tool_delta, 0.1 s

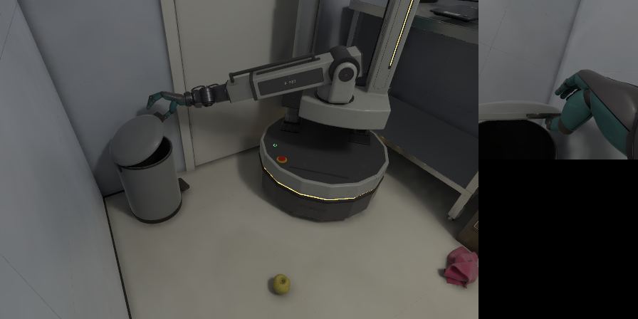R -351 612 1056, -71 56 -42, -65 -75 9, 49, tips 15 15 122, 21 79 123, 4 79 123, -12 80 120, -28 81 106. Camera 1095, 0 64 77, 100 0 0

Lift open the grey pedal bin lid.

R526547496502501499498t501502500m500500500r500500500l500500500
